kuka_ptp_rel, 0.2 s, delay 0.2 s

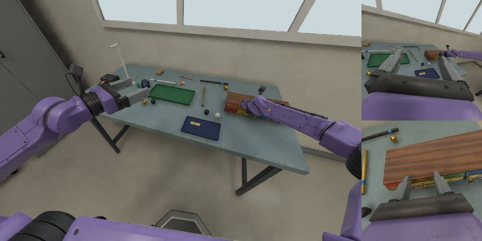R joints 103 44 61 79 39 50 59, 746 -323 93, 77 -16 -62, -20 -98 1, 59. L joints 146 100 57 142 69 31 20, 470 204 349, 81 -59 -7, -58 -81 5, 94. Torso joints 677. Base. Camera 129 10 573, 68 8 -73, 12 -99 0

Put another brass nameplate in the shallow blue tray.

R: PTP_REL {A1 1.81, A2 -0.43, A3 -0.28, A4 2.76, A5 2.24, A6 3.82, A7 -1.56}
R: GRIP(51.9)
L: PTP_REL {A1 -0.01, A2 0.07, A3 0.01, A4 0.00, A5 0.09, A6 0.01, A7 -0.12}
